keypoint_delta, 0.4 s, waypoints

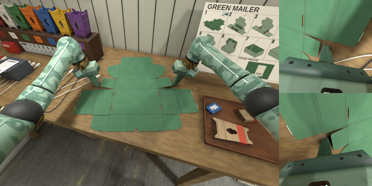R 188 450 463, -29 96 0, -96 -29 -1, 0. L -221 450 456, 28 96 0, -96 28 -2, 0. Base. Head 0 49. Camera 467, 0 75 66, 100 0 0

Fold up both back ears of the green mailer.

R498485499455486501458479501 L502486500542487500547476500 B500500500
